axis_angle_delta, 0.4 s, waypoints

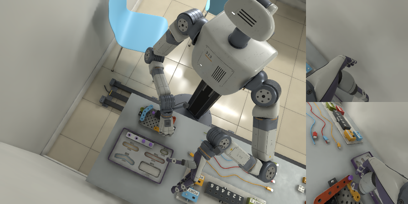R 373 42 78, 0 0 -100, 57 82 0, 14, tips 15 26 124, 15 67 126, 6 43 74, -10 41 66, -21 39 60. L 567 214 441, 83 -53 -19, -45 -82 35, 96, tips 15 12 123, 21 -106 124, 4 -106 125, -13 -107 122, -28 -104 102. Base. Camera 695 161 1312, -28 -23 -93, -76 65 7

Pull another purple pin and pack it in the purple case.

right position: -0.5 0.3 -0.5; rotation: -0.13 0.92 0.37 0.2; thumb: 0.0 0.1 0.0; index: 0.0 0.0 0.0; middle: 0.0 0.0 -0.1; ring: 0.0 0.0 -0.1; little: 0.0 0.0 0.0
left position: 0.0 0.0 0.0
base: 0.0 0.0 0.0
